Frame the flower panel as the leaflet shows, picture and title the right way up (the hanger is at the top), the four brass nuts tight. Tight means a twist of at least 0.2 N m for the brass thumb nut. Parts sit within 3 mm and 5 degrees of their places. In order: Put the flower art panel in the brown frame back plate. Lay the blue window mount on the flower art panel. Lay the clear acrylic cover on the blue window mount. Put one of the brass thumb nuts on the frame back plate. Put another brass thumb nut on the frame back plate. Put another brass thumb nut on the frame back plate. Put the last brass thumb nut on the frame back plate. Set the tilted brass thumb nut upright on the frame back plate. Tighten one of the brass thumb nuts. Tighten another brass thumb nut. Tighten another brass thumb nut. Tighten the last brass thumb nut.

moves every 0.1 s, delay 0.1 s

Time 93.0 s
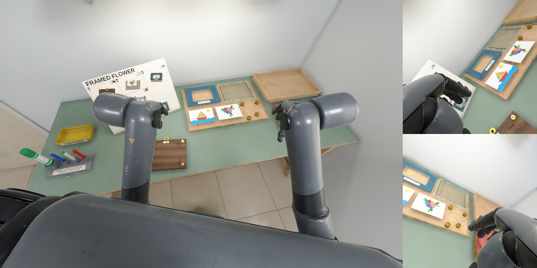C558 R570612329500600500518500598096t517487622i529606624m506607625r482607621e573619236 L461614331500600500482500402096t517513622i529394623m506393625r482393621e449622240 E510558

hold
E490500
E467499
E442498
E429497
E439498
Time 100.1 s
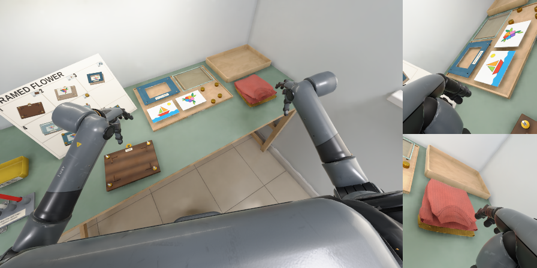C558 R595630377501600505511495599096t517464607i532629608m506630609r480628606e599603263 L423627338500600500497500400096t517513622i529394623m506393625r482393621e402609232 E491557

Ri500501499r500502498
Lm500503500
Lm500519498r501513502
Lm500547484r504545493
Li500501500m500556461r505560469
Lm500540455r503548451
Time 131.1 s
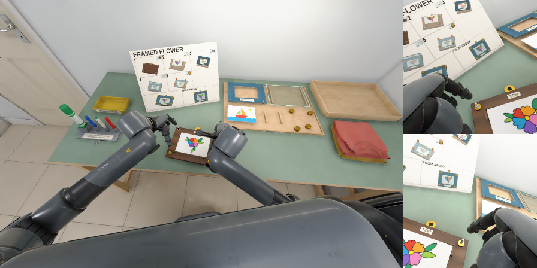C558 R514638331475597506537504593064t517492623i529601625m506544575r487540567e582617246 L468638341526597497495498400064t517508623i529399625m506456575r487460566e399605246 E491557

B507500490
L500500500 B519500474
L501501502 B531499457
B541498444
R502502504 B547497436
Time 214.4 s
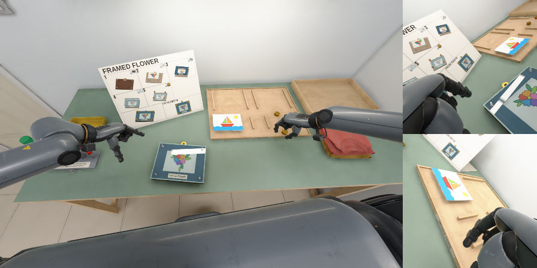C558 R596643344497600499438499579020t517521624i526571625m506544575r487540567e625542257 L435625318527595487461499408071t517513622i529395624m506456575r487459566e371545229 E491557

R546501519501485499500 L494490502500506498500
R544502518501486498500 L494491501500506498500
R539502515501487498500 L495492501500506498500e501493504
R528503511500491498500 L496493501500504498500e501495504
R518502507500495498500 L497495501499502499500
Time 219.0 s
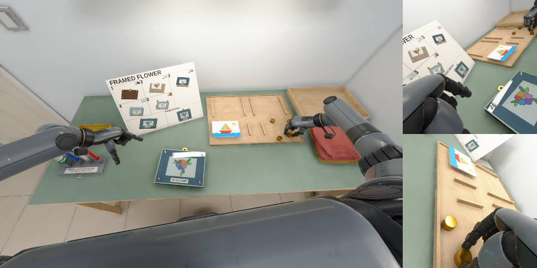C558 R620671359500600500416500554009t517528624i525565626m506544575r487540567e609584278 L429635318529594483449500414071t517513622i529395624m506456575r487459566e371551231 E491557

R473472494t502512496i499486495m500500497r500500497
R462476492500500500500t502515495m500500497
R453483492t502515496i499486495m500500497r500500497
R449491492m500500497r500500497
R448497491m500500497r500500497e506488493
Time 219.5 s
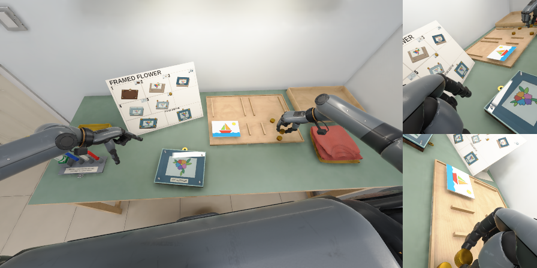C558 R602659356501600501416500555007t515529623i525562625m506544571r487540563e619574266 L429634319530594483449501414071t517513622i529395624m506456575r487459566e371551232 E491557

R448499491500501500500t504514497m500500497r500500497e503492499
R447499491e501496500
R447499491m500500497r500501497
R447499491
R447500492500501501500t504514496m500500497r500501498
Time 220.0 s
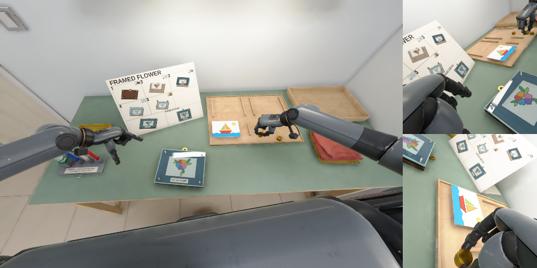C558 R573658352501600501417501555007t515529624i525562625m506544566r487541559e620571265 L429635319529594483449501414071t517513622i529395624m506456575r487459566e371551232 E491557

R448500492
R448499492m500501498r500501499
R448500491
R447500491
R448499492501501500500
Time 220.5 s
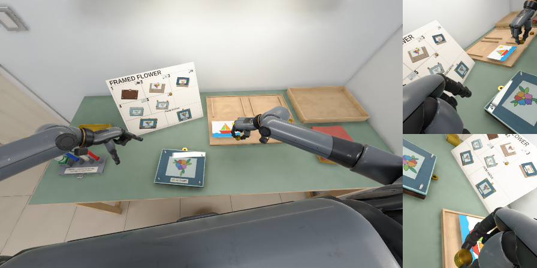C558 R547659348500600500417500556008t515529623i525562625m506545563r486542557e616580268 L429635319529594483449500414071t517513622i529395624m506456575r487459566e371551232 E491557

R448499492
R448499492
R448500492
R448500491500501500500
R448500491
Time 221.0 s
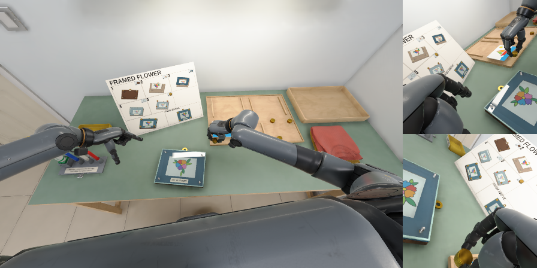C558 R515659343501600500417500556008t516529623i525562625m506545563r486542557e603596272 L429635319529594483449500414071t517513622i529395624m506456575r487459566e371551232 E491557

R448500492
R448500492
R448499492t505514496
R447499491
R447500491500501501500
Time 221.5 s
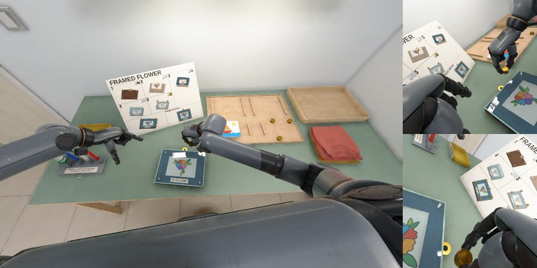C558 R486659339501600500418501557008t516529623i525562625m506545563r486542557e584607277 L429635319529594483449500414071t517513622i529395624m506456575r487459566e371551232 E491557

R448500492
R450500492
R454500492
R466500494
R478500496
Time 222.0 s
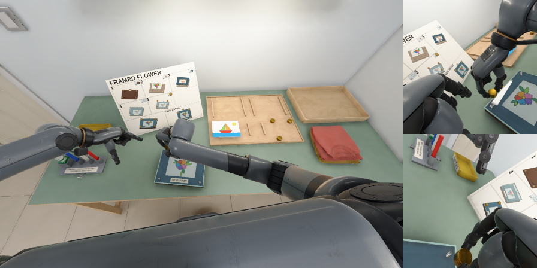C558 R459659335500600500418500557008t517529623i525562625m506545563r486542557e561612282 L429635319529594483449500414071t517513622i529395624m506456575r487459566e371551232 E491557

R489500497
hold
hold
hold
hold
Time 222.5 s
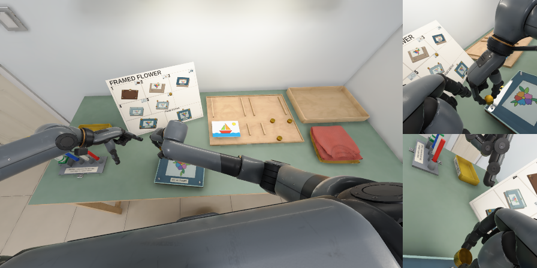C558 R455659334500600500418500557008t517529623i525562625m506545563r486542557e556612282 L429635319529594483449501414071t517513622i529395624m506456575r487459566e371551232 E491557

hold
R501501501
R502503501499500500500
R503504501498500501500
R503505501498500501500
R503505501498501501500
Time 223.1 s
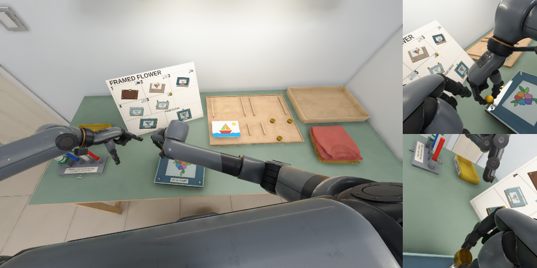C558 R456661335499600499418500557008t517529623i525562625m506545563r486542557e557612282 L429635319530594483449501414071t517513622i529395624m506456575r487459566e371551232 E491557

R502505501
R500505500
R499505500
R500505500
R501506500
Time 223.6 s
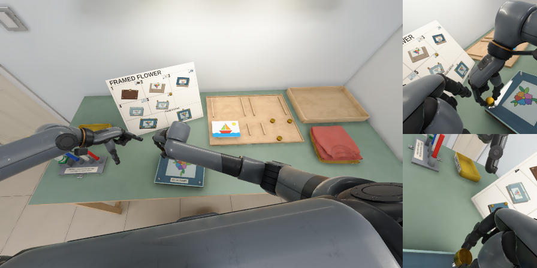C558 R456664335499600497419501558008t517529623i525562625m506545563r486542557e557613282 L429635319529594483449501414071t517513622i529395624m506456575r487459566e371551232 E491557

R500505500
R500504499
R500504499
R500504500
R500503500
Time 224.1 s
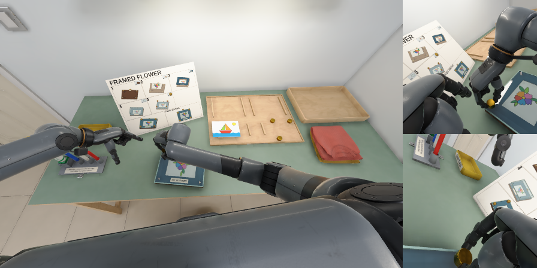C558 R456666335499600497419501558008t517529623i525562625m506545563r486542557e556613281 L429635319529594483449501414071t517513622i529395624m506456575r487459566e371551232 E491557

R500503500
R500503500
R500502500
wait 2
R500501500t502510498i499490497
R500502500t501503499i500497499
R500501500t500499500i500501500
R501498500t500499500i500502500
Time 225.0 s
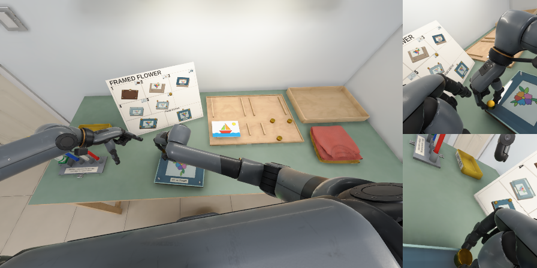C558 R456668335499600497419500558010t517527624i525562625m506545563r486542557e556613281 L429635319529594483449501414071t517513622i529395624m506456575r487459566e371551232 E491557

R505490501t500498500i500502500
R511482503t500498500i500502500
R522481507t500494500i500505499m500499502r500499502
R533484511i501507500m500500506r500499505
R541489513500501500500m500500506r500499505
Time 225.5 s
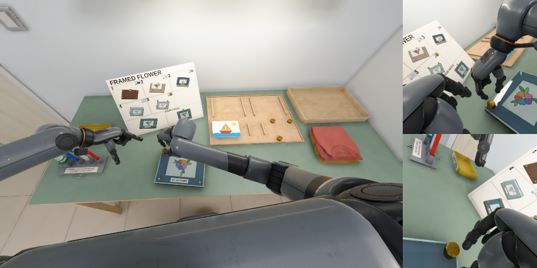C558 R463661337499600498419500558016t516523624i525568625m506544564r487542558e561612281 L430635319530594483449501414071t517513622i529395624m506456575r487459566e371551232 E491557

R546493515500502500500t500499500m500500506r500499506
R548497515m500500505r500499505
R548499515500501499500m500499505e535488498
R548501515500501499500r500500502
R547500516500502500500
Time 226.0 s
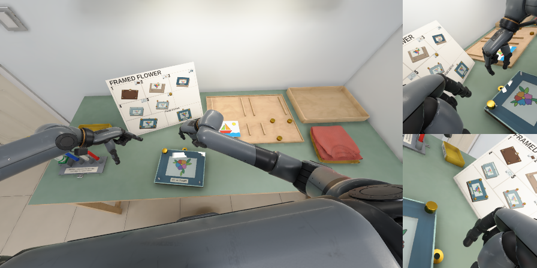C558 R489658345499600498420500560021t516521624i526572625m506544574r487540566e580608280 L429635319530594483449501414071t517513622i529395624m506456575r487459566e371551232 E491557

R547501515r500500501
R548501515500501499500
R548500515500501499500
R547500515500502500500
R548500515
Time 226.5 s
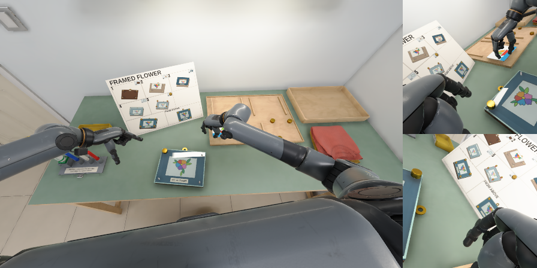C558 R515659353499600498422500562020t516521624i526572625m506543575r487540567e596600276 L429634319530594483449501414071t517513622i529395624m506456575r487459566e371551232 E491557

R548501515500501500500
R548500516500502499500
R548500516
R547500515500501500500
R548501515500501500500
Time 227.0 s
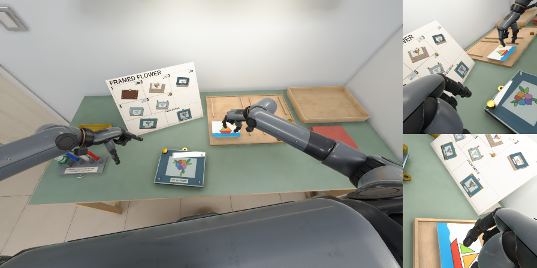C558 R541659361499600499424500565020t516521624i526572625m506543575r487540567e607590274 L429634319530594483449501414071t517513622i529395624m506456575r487459566e371551232 E491557

R548501515500502500500
R547500515
R548500516500502499500
R548500516
R547500516500501500500
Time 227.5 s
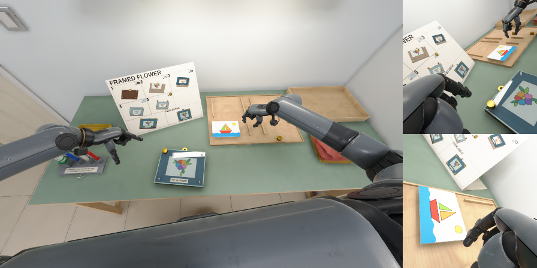C558 R568659369500600499426500567020t516521624i526572625m506543575r487540567e611583274 L429634319529594483449501414071t517513622i529395624m506456575r487459566e371551232 E491557

R547500516500501500500
R548502515500502499500
R547504515
R545506515501501500500
R541509514501501500500
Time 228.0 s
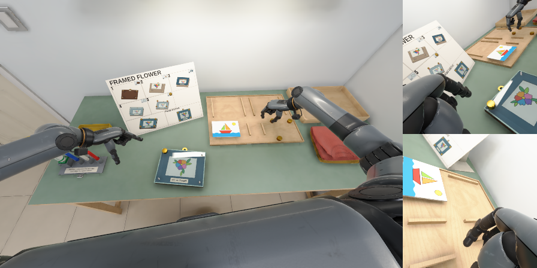C558 R594660377500600499428500569020t516521624i526572625m506543575r487540567e609582279 L429634319529594483449501414071t517513622i529395624m506456575r487459566e371551232 E491557

R531509510500501499500
R519507506500501499500
R509503503
R503500501
hold
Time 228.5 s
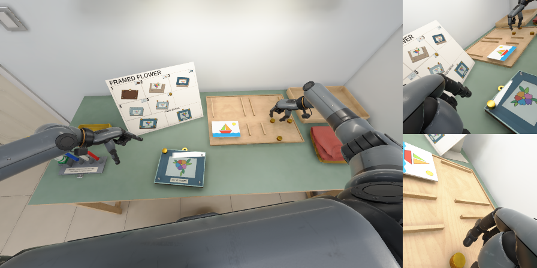C558 R606663381500600500428500570020t516521624i526572625m506543575r487540567e603584287 L429635318529594483449500414071t517513622i529395624m506456575r487459566e371551231 E491557

hold
R499508504
R498516507500501500500
R498517507
R499514504
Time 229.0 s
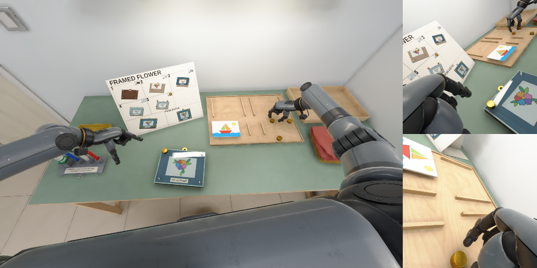C558 R605668383500600500429500571020t516521624i526572625m506543575r487540567e599584291 L429634319529594483449501414071t517513622i529395624m506456575r487459566e371551232 E491557

R499510501
R500507500
hold
hold
hold
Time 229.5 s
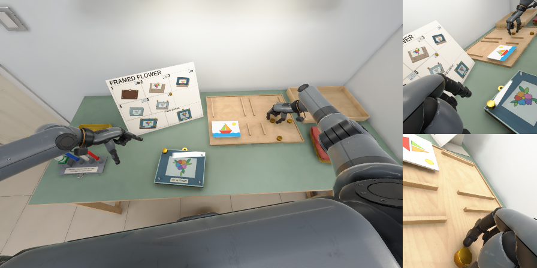C558 R605672383500600500429500571020t516521624i526572625m506543575r487540567e592585297 L429634319529594483449501414071t517513622i529395624m506456575r487459566e371551232 E491557

hold
R500501499t500506500i499493500
Rt500511500i499488500
R500500500t501503500i500496499
R500498500t501507499i500492498m500500499r500500498
R496488497t501511497i499489496m500500497r500500497
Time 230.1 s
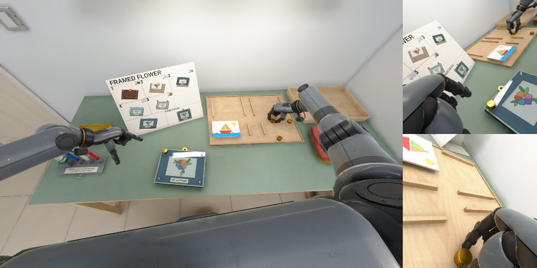C558 R605672383500600500429500571010t516527624i525565626m506543575r487540567e592585297 L429635319529594483449501414071t517513622i529395624m506456575r487459566e371551232 E491557

R491478494
R481474488500499500500t501511497i499490497m500500497r500500497e535493467
R470475483500498500500t502512497i499489497m500500497r500500497
R461482479500498500500t503512497m500500497r500500497
R456489478500498501500m500500497r500500497
